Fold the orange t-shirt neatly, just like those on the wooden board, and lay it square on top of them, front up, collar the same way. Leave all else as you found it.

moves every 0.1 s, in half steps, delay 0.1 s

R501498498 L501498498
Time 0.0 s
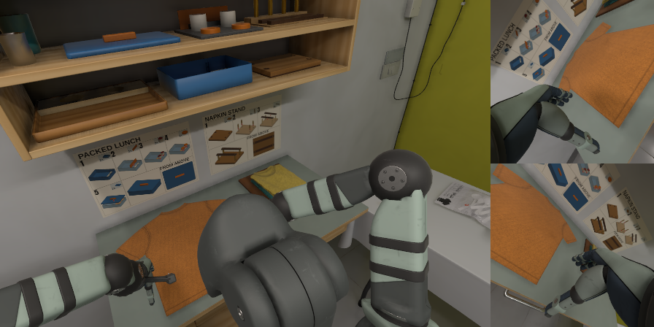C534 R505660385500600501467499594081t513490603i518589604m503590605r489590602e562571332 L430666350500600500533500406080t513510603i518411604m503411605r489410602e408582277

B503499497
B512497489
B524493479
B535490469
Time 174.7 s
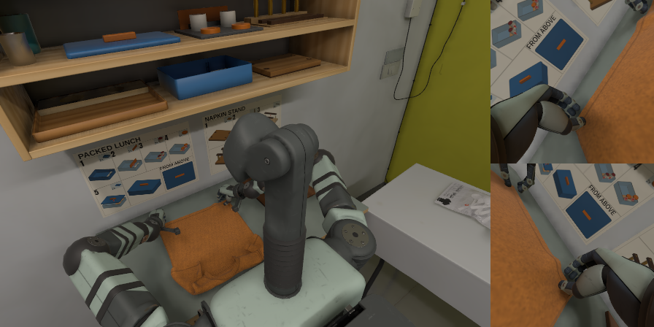C534 R467698468470593523426462556013t513527604i518552605m503552605r489553602e556624423 L409697437492593537520538410013t513473605i518448605m504448606r489447602e410622338

R486504522 L485504513
R483504523 L485504513
R483504523t498499500 L485504513
R486504522 L485504513
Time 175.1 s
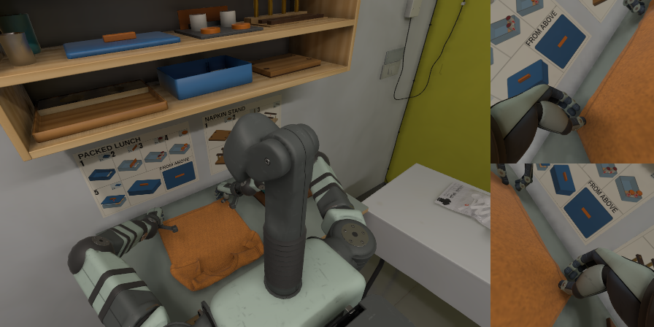C534 R464698473470593522426462556013t513527604i518552605m503552605r489553602e552625423 L406697440492593537520538410012t513473605i518448605m504448606r489447602e411624340

R486504522 L486504511t499501499
R486504522 L486504511
R486504522 L485502513t498501500
R487504520 L486502511
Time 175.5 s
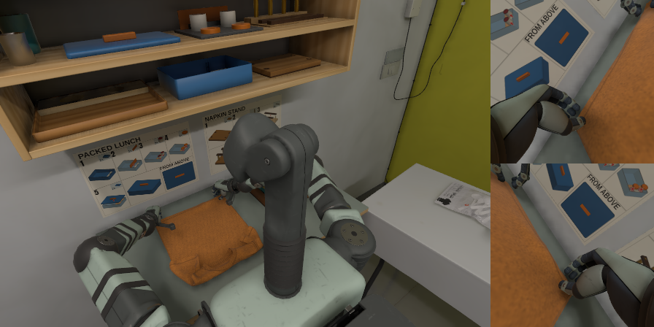C534 R461698478470593522426462556013t513527604i518552605m503552605r489553602e547627423 L403698443492593537521538410012t513473604i518448605m504448606r489447602e412626341

R488504517 L490502509t498502501
R493504512 L493504506
R494504508 L494504504
R496504505
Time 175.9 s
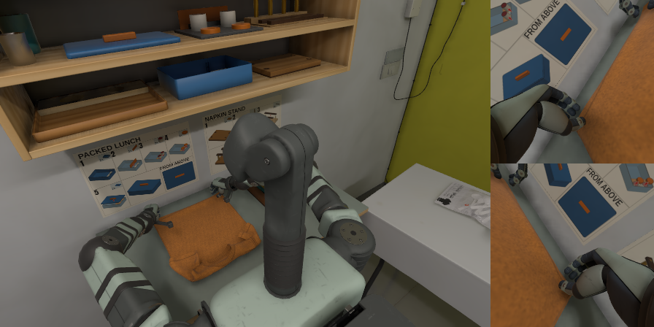C534 R458698482470593522426462556013t513527604i518552605m503552605r489553602e543629422 L401698445492593537521538410013t513473604i518448605m504448606r489447602e413628343

hold
R500504500 L498504499
hold
hold
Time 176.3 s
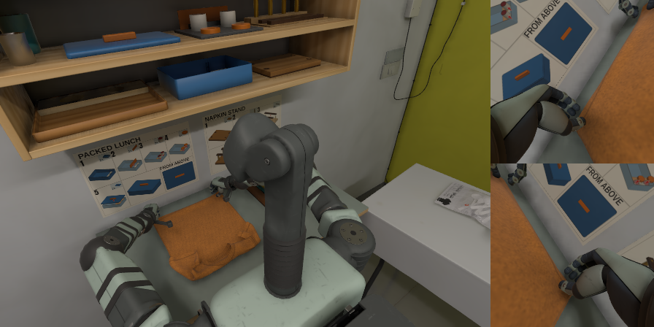C534 R458698482470593522426462556013t513526605i518552605m503552605r489553602e542630422 L400697445492593537521538410013t513474604i518448605m504448606r489447602e414628343

hold
Rt498499501
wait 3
R501500498t499496500i500503500m500503500r500503500 L498498499t498506501i500496500m500496500r500496500
R501494498t499491500i500506500m500507500r500506500 L501492498t498510500i500493500m500493499r500493500
R501486498t499488499i500508500m500508500r500508500 L502484496t498512500i500492500m500492499r500492500
R502476495t499488499 L502478495500502500500t499511500
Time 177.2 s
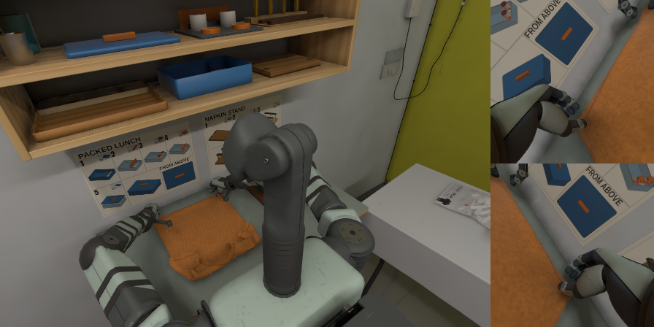C534 R458697483470593522426463556021t512523605i518556605m503556605r489557602e542629422 L400697446492593537521537410022t512479605i518443605m504443605r489443602e414627343

R506470492501496498500t500493499 L506472492499506502500t500504500m500497500
R508472486502490496500t501500500 L509470489497510503500t501499500
R514472478501482494500t501503500 L515472480493518501500t502496500
R521472468500474491500 L523474468490526502500
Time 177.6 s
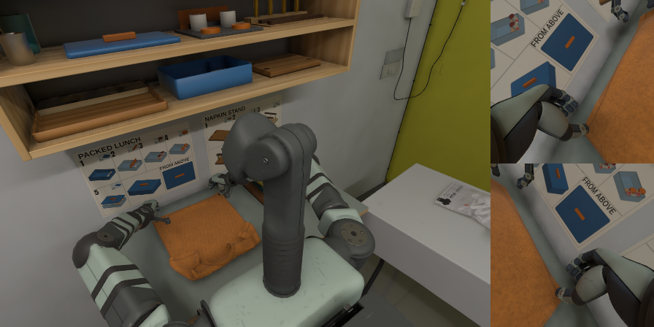C534 R459692480471593521423464552033t512515604i518561605m503561605r489561602e545625422 L402691444493593535515536408032t511485605i518439605m504439605r489439602e413622341

R527472457499472488500 L530474456490528502500t501498500
R534474447499472488500 L538474449490528502500
R542474440500472491500 L544476440490528502500
R544478434500472491500 L547480433490528502500
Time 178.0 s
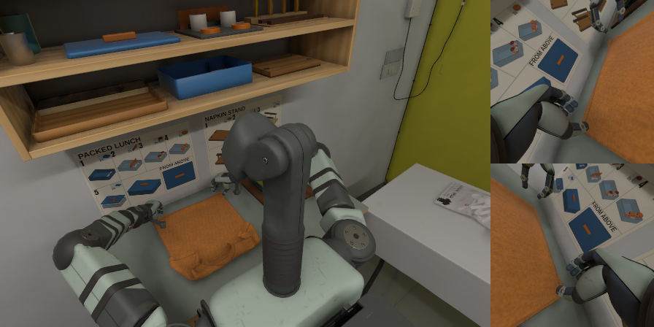C534 R465686470475596515411471535031t512517604i518561605m503561605r489561602e552616422 L409686434498596529493529404030t513482605i518439605m504439605r489439602e410614335

R545482432499472488500e545472491 L548482431490528502500e487468459
R545484432499474488500 L547484433489526504500e490472463
R544488434498474490500 L549488434489528504500
R543492436498472490500 L548492436490528502500
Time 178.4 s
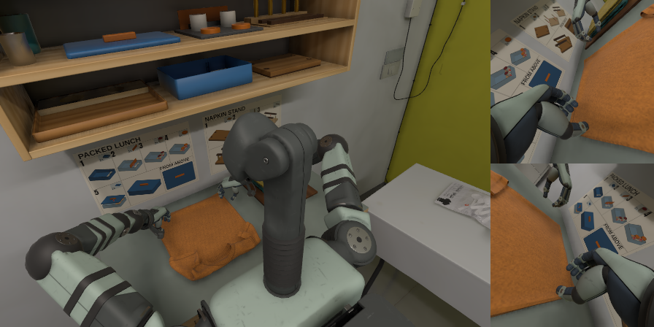C534 R475682455480597510404478515031t512517604i518561605m503561605r489561602e563609419 L419682419500598522473521406030t513482605i518439605m504439605r489439602e407605325

R540494439499472488500 L544494440490526502500
R536498442499474488500 L540498443490526502500
R536500444500476491500 L539500445490524502500
R535502445500478491500 L540502448490524502500
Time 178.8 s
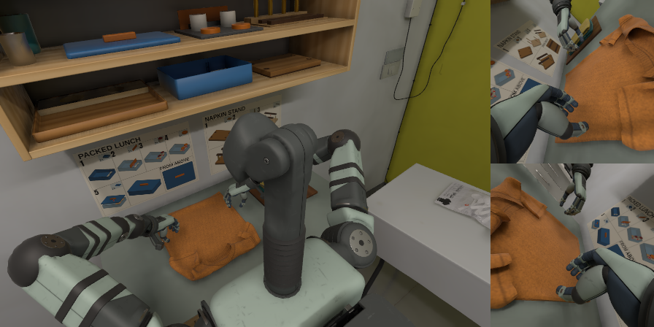C534 R484682442486599505401486495031t512517604i518561605m503561605r489561602e570603416 L429682406501599515453514413030t513482605i518439605m504439605r489439602e407599319

R535504445498478490500 L540504448492524503500
R535506445498476490500 L541504446492524503500
R536506444500476491500 L541506446491524500500
R536508444500476491500 L541508446491522500500
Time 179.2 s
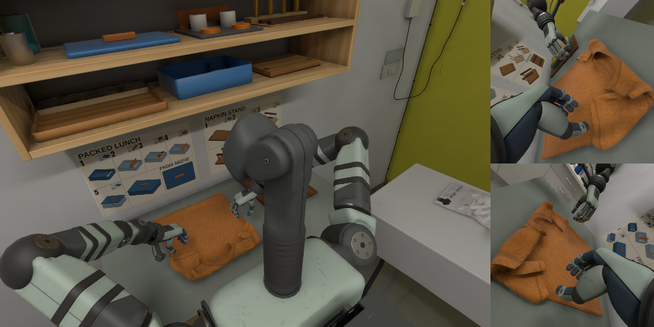C534 R492683430492600502403493478031t512517604i518561605m503561605r489561602e574600413 L438683394501600509438507422030t513482605i518439605m504439605r489439602e408595316

R533512449499478493500e511498496 L538510449492522503500e502494495
R529512454499482493500e508500497 L533510453492520503500
R526512461499484493500 L529510463495516502500
R521510468498486495500 L524510469495514502500
